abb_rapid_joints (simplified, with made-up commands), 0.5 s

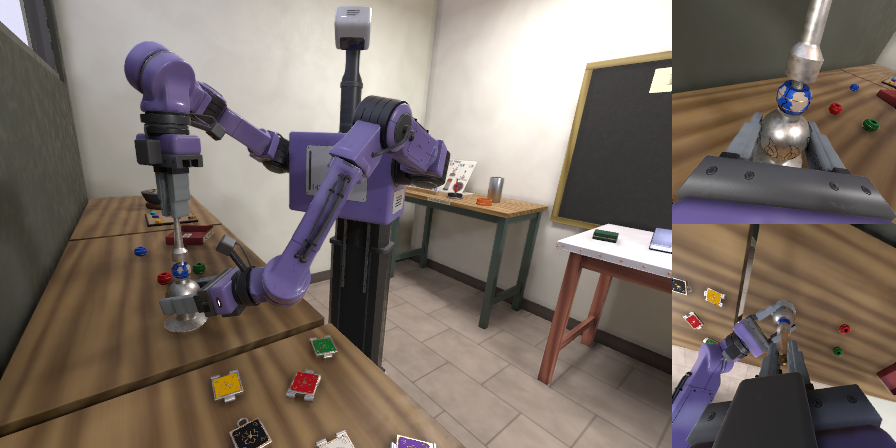R joints 119 14 66 64 89 107 -171, 585 -73 220, 0 0 -100, 2 -100 0, 15. L joints 114 -7 15 83 123 -62 43, 587 -77 54, 30 -92 -26, -95 -31 0, 59. Torso joints 724. Base. Camera 913 399 343, -86 -43 -26, -46 89 4
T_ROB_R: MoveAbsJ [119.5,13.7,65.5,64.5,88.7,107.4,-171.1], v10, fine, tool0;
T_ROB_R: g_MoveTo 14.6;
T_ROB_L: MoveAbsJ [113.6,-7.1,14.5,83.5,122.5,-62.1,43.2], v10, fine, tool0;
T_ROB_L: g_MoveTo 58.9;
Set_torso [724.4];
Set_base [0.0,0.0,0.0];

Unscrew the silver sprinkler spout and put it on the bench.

T_ROB_R: MoveAbsJ [121.0,13.4,64.6,61.4,88.5,110.4,-165.1], v50, fine, tool0;
T_ROB_R: g_MoveTo 0.0;
T_ROB_L: MoveAbsJ [113.7,-7.1,14.5,83.5,122.6,-62.1,43.2], v10, fine, tool0;
T_ROB_L: g_MoveTo 48.9;
